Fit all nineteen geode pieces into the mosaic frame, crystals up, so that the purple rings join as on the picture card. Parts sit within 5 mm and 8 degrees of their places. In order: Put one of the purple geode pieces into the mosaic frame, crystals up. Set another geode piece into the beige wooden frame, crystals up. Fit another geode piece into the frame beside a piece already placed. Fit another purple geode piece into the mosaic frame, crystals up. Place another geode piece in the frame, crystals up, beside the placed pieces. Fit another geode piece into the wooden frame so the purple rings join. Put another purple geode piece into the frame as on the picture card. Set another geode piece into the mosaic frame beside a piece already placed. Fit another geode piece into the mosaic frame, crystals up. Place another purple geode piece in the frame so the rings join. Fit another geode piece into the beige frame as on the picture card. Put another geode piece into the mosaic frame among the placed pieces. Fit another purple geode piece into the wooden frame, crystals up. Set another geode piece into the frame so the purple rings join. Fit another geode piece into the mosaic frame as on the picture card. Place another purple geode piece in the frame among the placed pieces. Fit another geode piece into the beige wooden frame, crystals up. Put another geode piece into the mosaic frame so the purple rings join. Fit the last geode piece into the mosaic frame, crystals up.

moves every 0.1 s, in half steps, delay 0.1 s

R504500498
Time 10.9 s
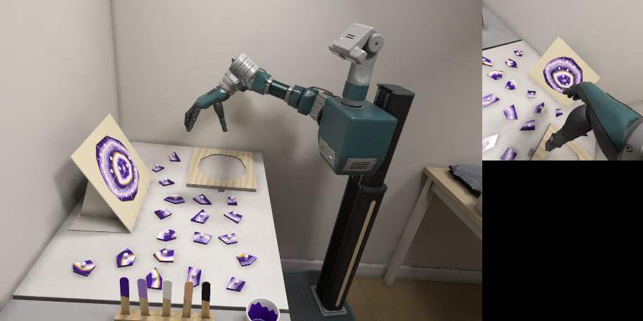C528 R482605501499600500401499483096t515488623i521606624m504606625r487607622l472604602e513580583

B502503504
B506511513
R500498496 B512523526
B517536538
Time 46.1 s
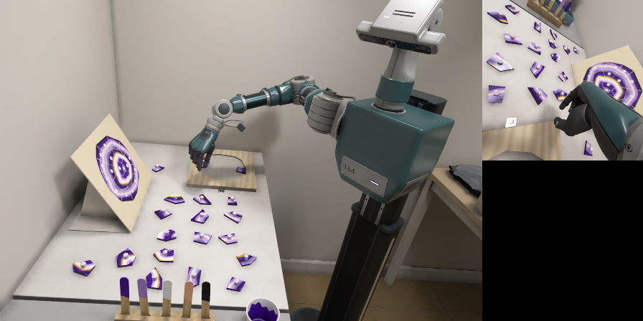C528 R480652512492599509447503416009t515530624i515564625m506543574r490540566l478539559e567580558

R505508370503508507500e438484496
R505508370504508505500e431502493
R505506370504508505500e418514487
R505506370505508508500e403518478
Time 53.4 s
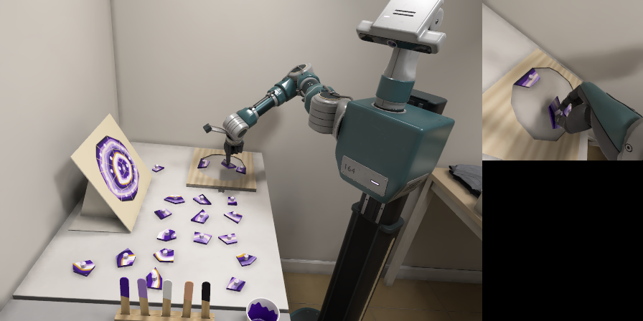C528 R506659550500600499508501600001t515536624i516558625m507545563r490542556l478542551e566571558

R555504595500550500500
R547512578500542500500
R533524552501528498500
R518530528503516499500
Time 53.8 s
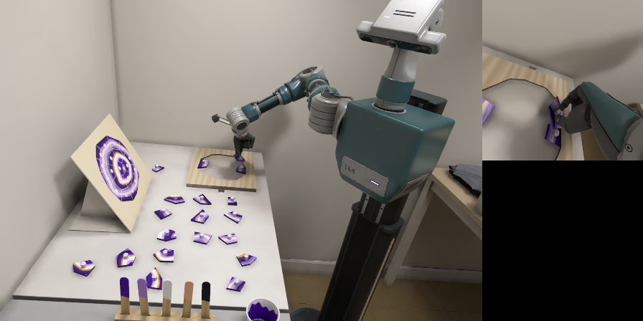C528 R517662570500600499543501590001t515536624i516558625m507545563r490542556l478542551e577572558

R505528510
R500522500
R499512497
hold
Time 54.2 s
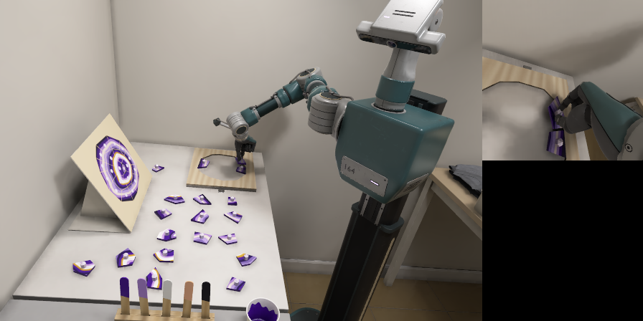C528 R518667572500600499545501589001t515536624i516558625m507545563r490542556l478542551e575574558

R499498497
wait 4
R499500494
hold
hold
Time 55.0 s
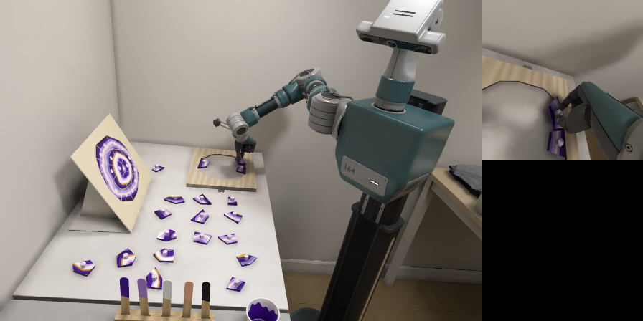C528 R518667572500600499545501589001t515536624i516558625m507545563r490542556l478542551e575574558

Rt503512496r500501500
hold
R499500497500502500500
R498504496497504501500
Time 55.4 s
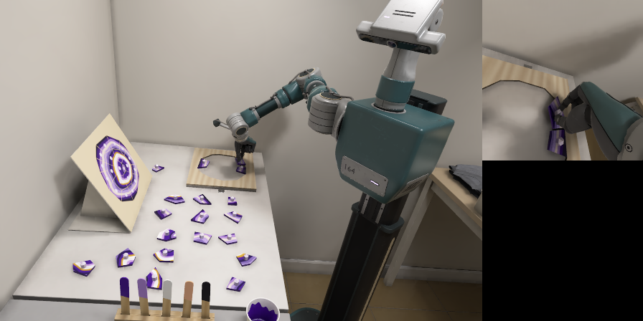C528 R518667572500600499545501589001t516536624i516558625m507545563r490543556l478542551e575574558

R498508496497506501500
R498510496
R499510497
R502510497e500512500
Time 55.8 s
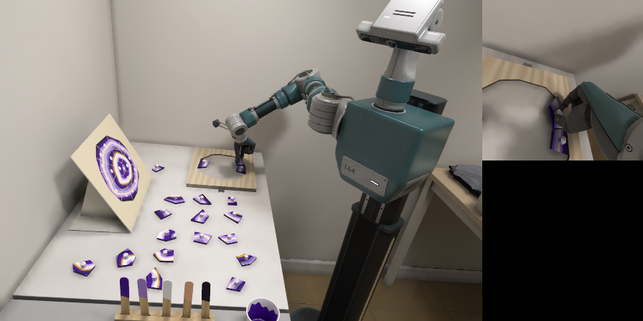C528 R517669571500600498548502588001t516536624i516558625m507545563r490543556l478542551e574575558

R505508496
R505506496
R502504497
hold
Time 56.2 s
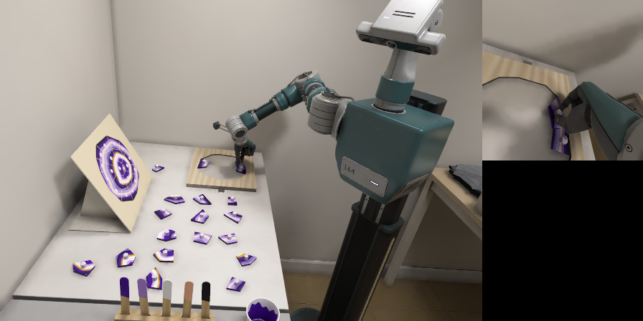C528 R518671571500600498548502588001t516536624i517558625m507545563r490543556l478542551e574577558

hold
Rt501506498i501494498
R499498497t500499500i500499500
R499496497i500501500
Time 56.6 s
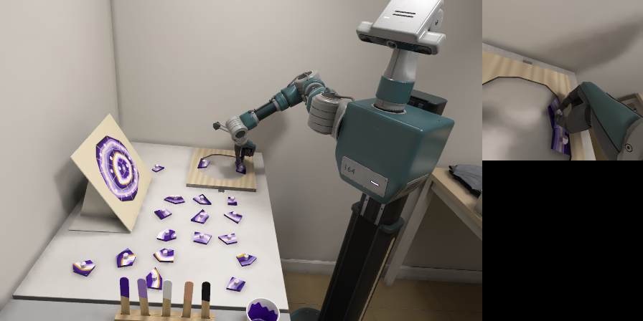C528 R518671571500600498548502588002t516535624i517558625m507545563r490543556l478542551e574577558

R499494497t500499500i500502500
R501492498t500499500i500502500
R501490498t500498500i499503500
R499480497t500498500
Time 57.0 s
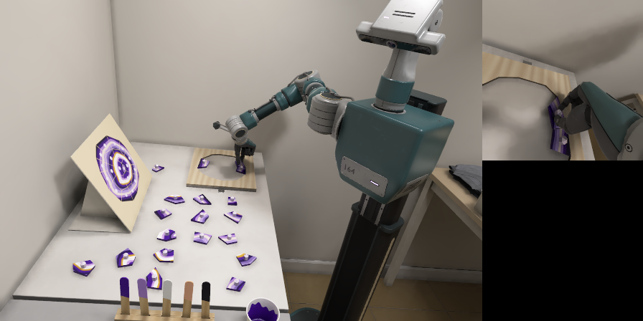C528 R518670571500600498548502588005t516533624i517560625m507545563r490543556l478542551e575576558

R498468496t500498500m500500502r500499502l500499501
R497456493500496500500t500498500m500497504r500500504l500500503
R494452484500490500500i500501500m500499507r500499504l500499504
R483464463500476500500t499499500m500500505r500497504
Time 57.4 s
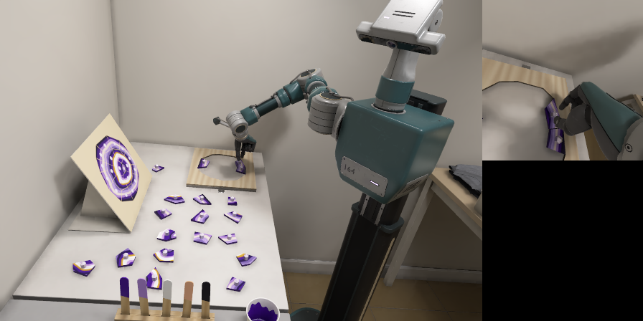C528 R518663571499600498546502589007t516531624i516563625m507543566r490542559l478541553e577572558

R472480444500462500500m500500503r500498504l501498505
R460492422500448500500m500500502r500498504l501498503
R451498406502438501500m500500502r500500502l501499503e466496502
R449500398502432501500i499500500m500500502r500500502e457496501
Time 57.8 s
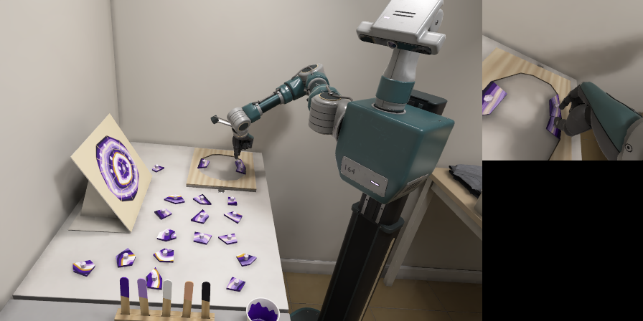C528 R511659558500600498517502598008t515530624i516564625m507543570r490540564l478539558e573570558

R447500397500430500500m500500502l501500502e452496500
R448500395500430500500m500500502r500500502e446496499
R448502395500430500500l500500501e449504498
R448500395500430500500m499501502
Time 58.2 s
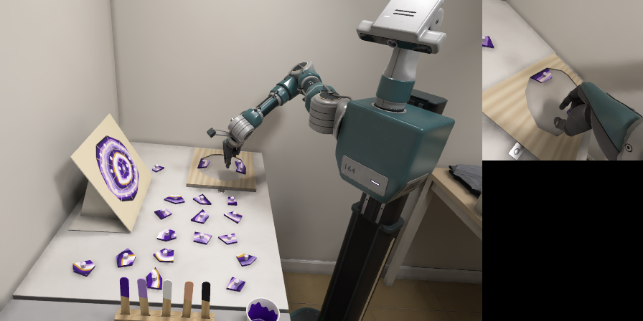C528 R502659539500600499473501596008t515530624i515564625m507543572r490540565l479539560e566569558

R447500397500430500500
R449498398500432500500
R451500399500434500500
R457506408499440502500
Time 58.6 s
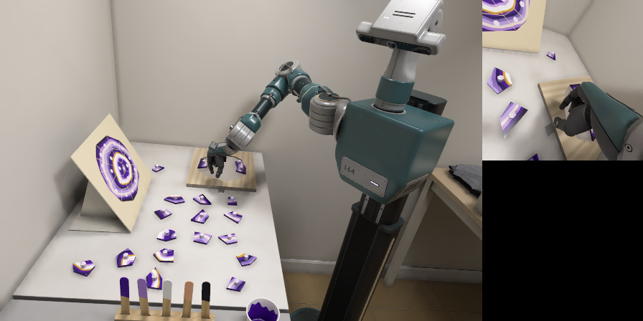C528 R490659516501600500426501567009t515530624i515564625m506544574r490540566l478539560e550570556

R463514424499448502500
R476522449499464502500
R486528470500480500500
R496526488500492500500
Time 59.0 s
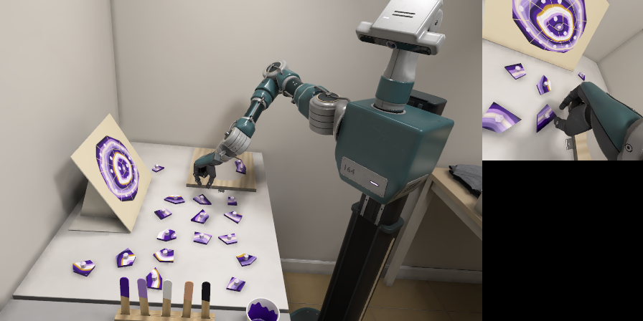C528 R483662502500600500409500541009t515530624i515564625m506544574r490540566l478539560e542571553

R500522496
hold
hold
hold
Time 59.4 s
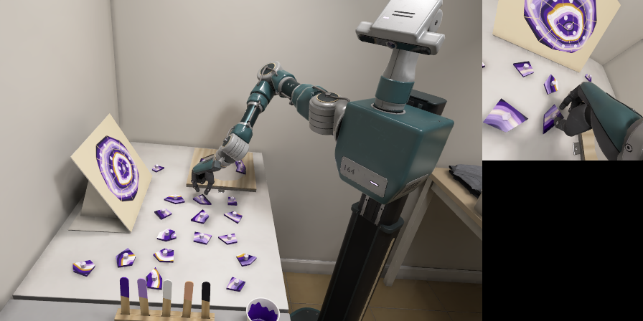C528 R482666501500600500407500537009t515530624i515564625m506544574r490540566l478539560e538571552

hold
hold
R503500499
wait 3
R503510499
R503522499500502500500t500502500i500497500
R501530498t500505500i501495500
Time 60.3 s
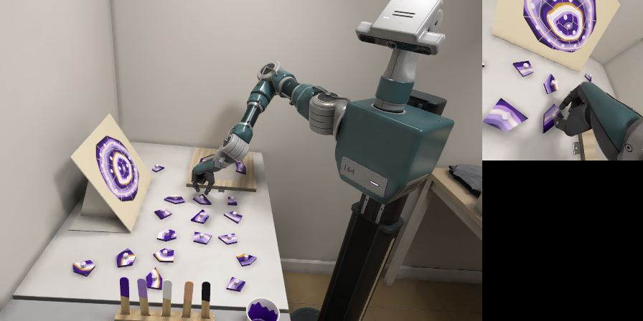C528 R483668501500600500407500538009t515530624i515564625m506544574r490540566l478539560e536572551

R501528498i501495500
R501520498t500504500i501495500
R503512499t500504500i500495500
Rt500503499i500496499
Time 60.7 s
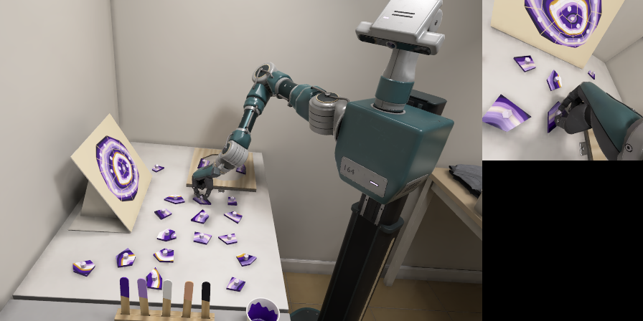C528 R482673501501600500408501538003t515534625i516559626m506544574r490540566l478539560e533573550

Rt501508497i501493497m500500498r500501498l501500498
Rt501512496i502489495m500500497r500500497
Rl501500497
R501498498t501512496i502489496m500500497r500500497
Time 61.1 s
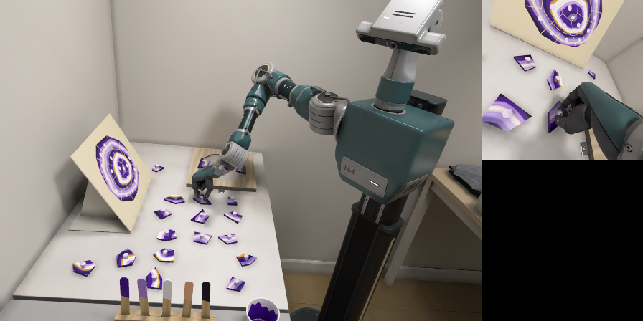C528 R483673501500600500408500538001t515535624i516557625m506544572r490540564l479539558e533573550

R501480498m500500497r500500497l501500497e518502509
R503458499m500500497r500500497
R507438504499504502500
R511434512500510500500m500500497r500501497l500500498
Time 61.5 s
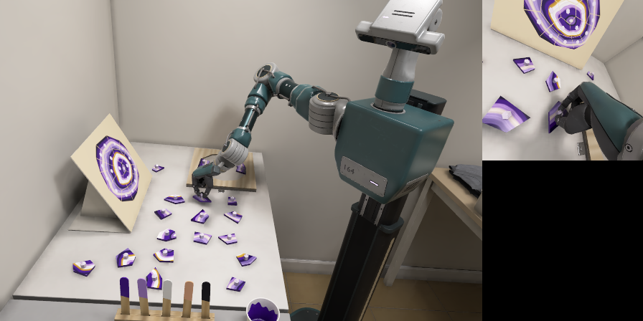C528 R483668501500600500408501538001t515535624i516558625m506544569r490540561l479539555e539572553

R524450530500524500500
R537474550500538500500
R552492571500552500500m500500497r500501498l500501498e557492515
R564498586500562500500e565494513
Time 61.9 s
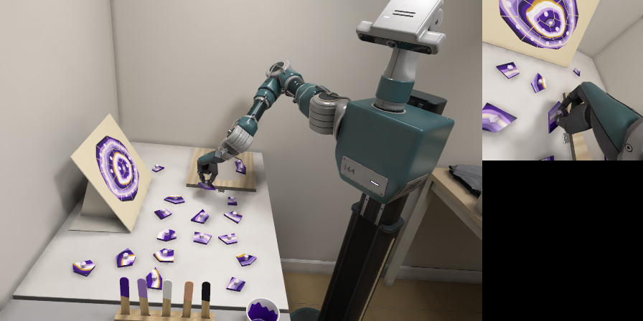C528 R488659509500600499418501557001t515535624i516558625m506544567r490540558l479539553e550570556

R569500592500568500500e571498512
R571500593501570498500m500501498r499501499l500501499
R568498594503570499500
R566500593503568499500
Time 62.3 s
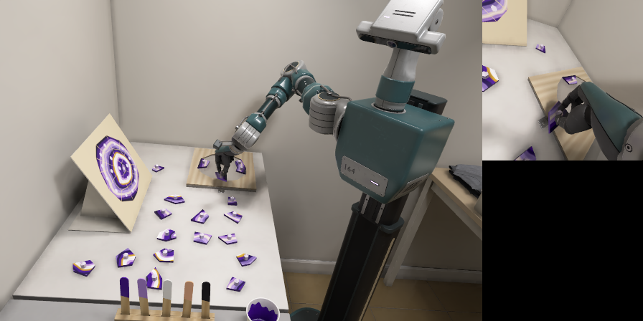C528 R502659529500600499454501589001t515535624i516558625m506545564r490542557l478541552e565569558

R560506584500562500500r500502499l500501499e555500500
R550514570500552500500e543508499
R535524546501534498500e517514499
R517532525501520498500
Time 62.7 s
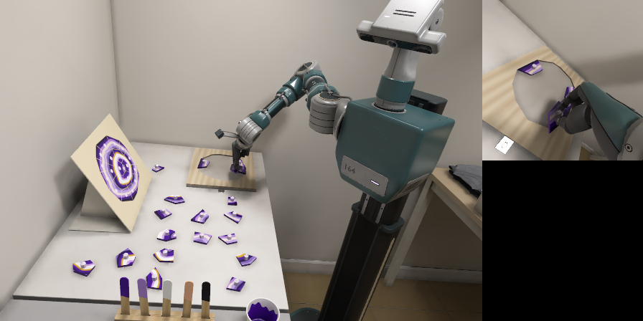C528 R514661545500600499494501600002t515535624i516558625m506545563r490543556l478542551e574569558

R506530509
R502522501
R499510497
R499502497
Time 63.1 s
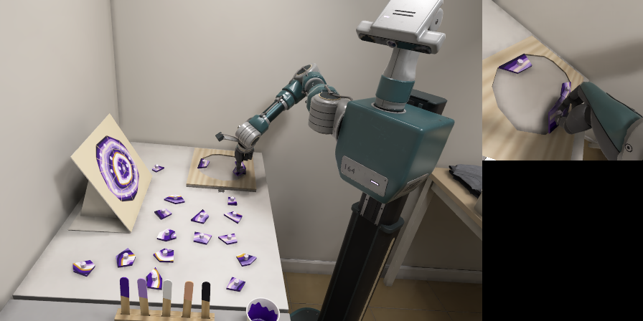C528 R515667548500600499500501600002t515535624i516558625m506545563r490543556l478542551e572571558

hold
hold
R499502497500502500500
R499506497500506500500
R498508496
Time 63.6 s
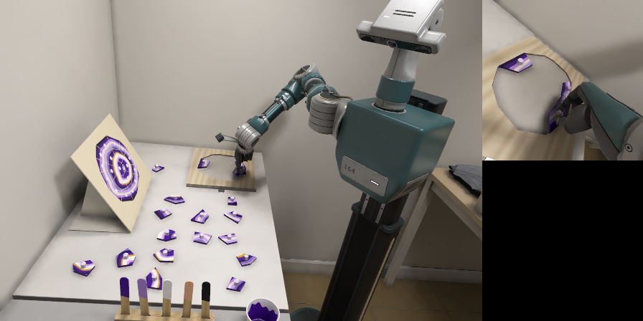C528 R515667548500600499500501600002t515535624i516558625m506545563r490543556l478542551e572571558

R499510497
R502510497
R504508498
R504508498
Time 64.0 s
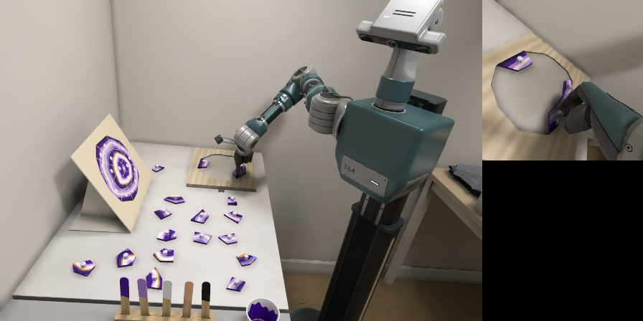C528 R515670547500600499502501600002t515535624i516558625m506545563r490543556l478542551e570572558

R504508498t502512496
hold
R501502498
R501500498
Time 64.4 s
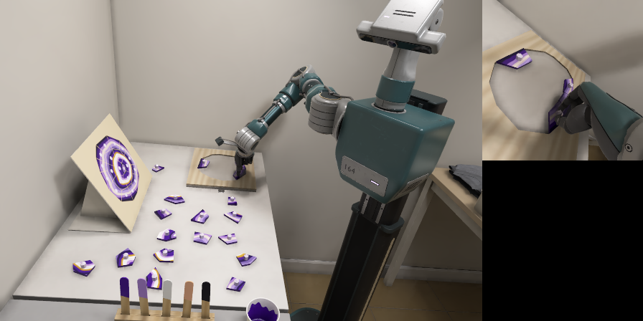C528 R516671547500600499502501600002t515535624i516558625m506545563r490543556l478542551e570573558

hold
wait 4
R499498497t502507498i501494498
R499496497t500501500i500499500
R499494497t500499500i500501500
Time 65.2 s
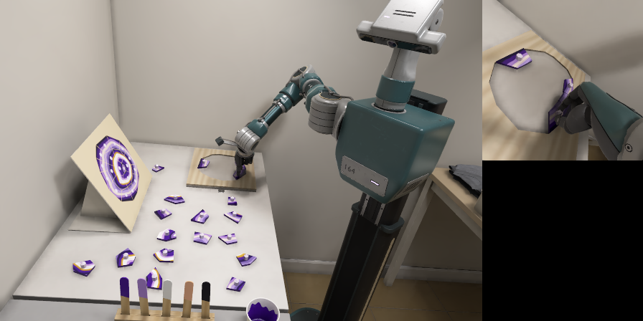C528 R516671547500600499502501600002t516535624i516558625m506545563r490543556l478542551e570573558

Rt500498500i500501500
R501494498t500498500i500502500
R500490500t500498500i500502500
R500480500t500498500
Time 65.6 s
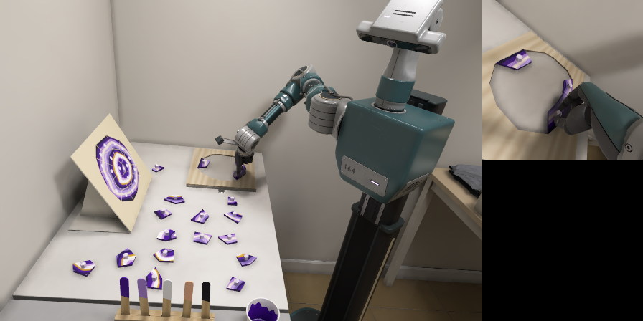C528 R516669548500600499502501600006t515532624i516560625m506545563r490543556l478542551e571572558

R499468497i499502500m500500503r500500503l500499501
R498456489502498501500i499502500m500499507r500498506l501498505
R491452477502492501500t500499500i499502500m500497506r500496505l501498504
R481466452500482500500m500499506r500498505l501499506
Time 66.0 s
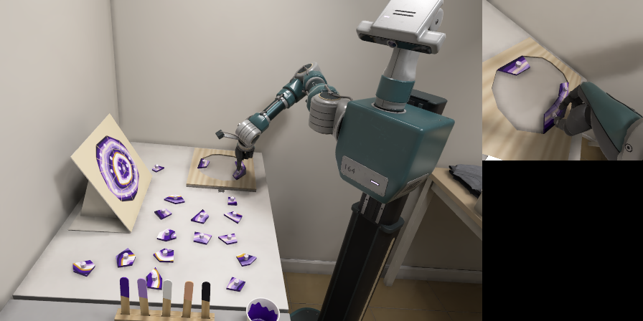C528 R515661546500600499500501600008t515531624i516563625m506544568r490541561l478540554e574569558

R469484426500470500500m500501503r500501503
R457496401501460498500m500501504r500501503l500500504e426516500
R452500383501452498500m500500502r500500502l500500502e405518496
R448500374500448500500m500500502r500499502e392518487
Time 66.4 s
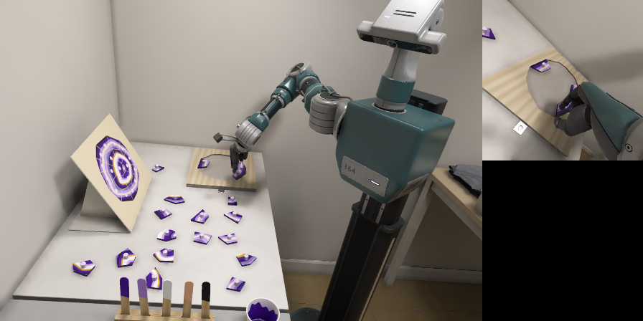C528 R507659527500600500473500596009t515530624i515564625m506544573r490541564l478539559e560571558

R450500370499448502500m500500502e385518479
R450500370500448500500e383522467
R449500372500448500500m500500501
R448500374500448500500
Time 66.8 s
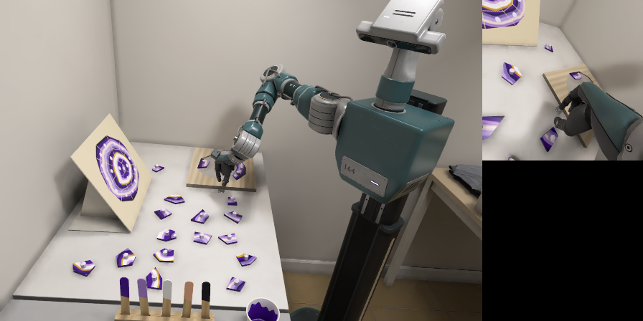C528 R498659504500600500443500582009t515530624i515564625m506544574r490541566l478539559e541574553

R451500373500448500500
R452500374500448500500
R452498374497448501500
R452498374497448501500e423502431
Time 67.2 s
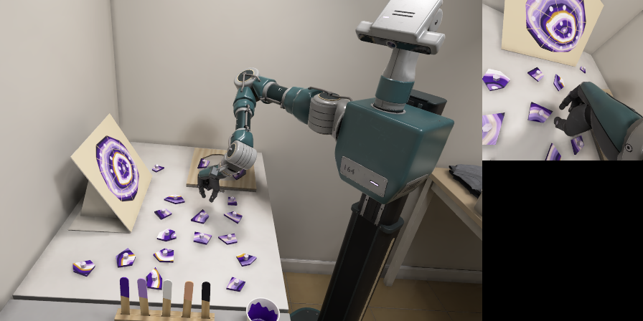C528 R486659475500600501414500551009t515530624i515564625m506544574r490541566l478539559e513577536

R452498374500448500500
R452498374500448500500
R452500374498448499500
R454498375497448501500
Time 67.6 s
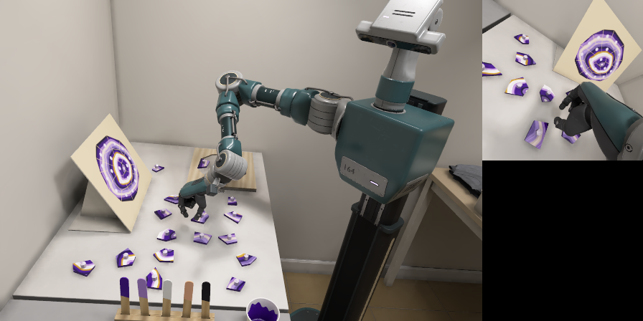C528 R477659452501600501402500520009t515530624i515564625m506544574r490541566l478539559e501577523

R454496375499448502500e456492424
R454498375499448502500e460488422
R453498377498450499500
R459504390498454499500
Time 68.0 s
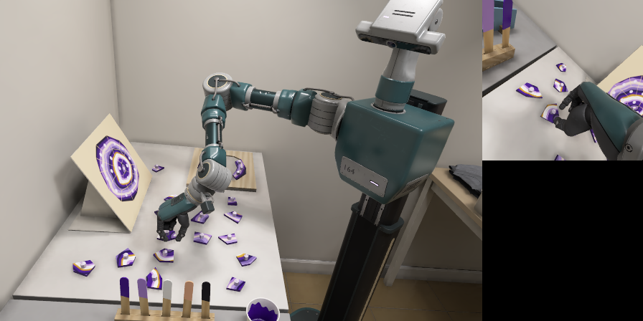C528 R467659425500600501402500483009t515530624i515564625m506544574r490541566l478539559e492576506

R465510406497460501500
R476522437499472502500
R487528465499484502500
R496528488e496510483
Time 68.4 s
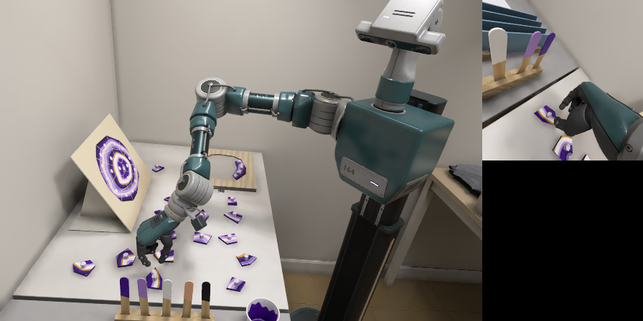C528 R459663407500600501410500457009t515530624i515564625m506544574r490541566l478539559e487578492

R501522498
R503512499
hold
hold
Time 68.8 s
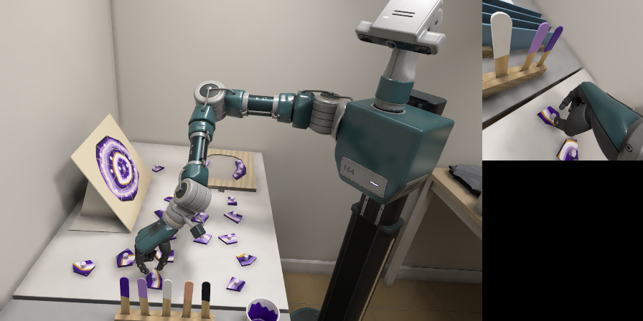C528 R459666407500600500410500457009t515530624i515564625m506544574r490541566l478539559e487579490

hold
hold
hold
R503498502
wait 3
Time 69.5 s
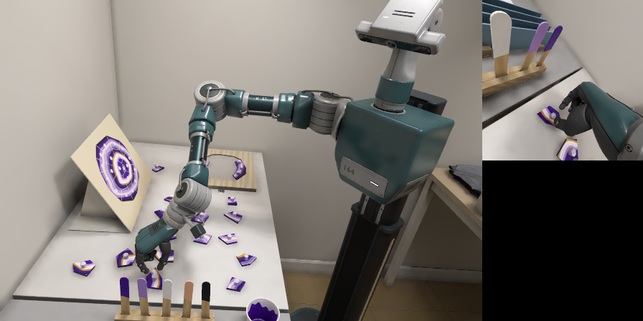C528 R459666407500600500410500457009t515530624i515564625m506544574r490541566l478539559e487579491

R504510498
R506522499500498500500t500502500i500497500
R506528499t500504500i501495500
R503528499
R503520499t500504500i501495500
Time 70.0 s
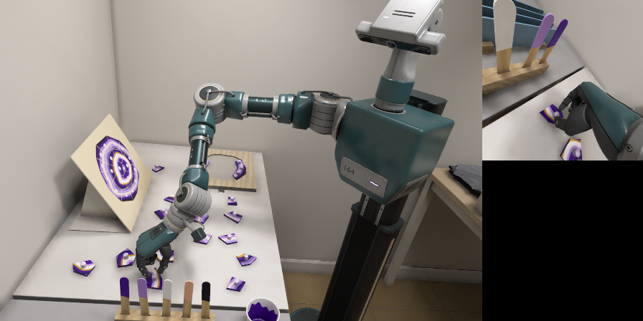C528 R460671407500600501410500456005t515533624i516560626m506544574r490541566l478539559e487582489

R504512500t500504500i500495500
Rt500502499i500496499
Rt501507498i501493497m500500497r500500498l501500499
Rt501511496i502488495r500500497l501500497
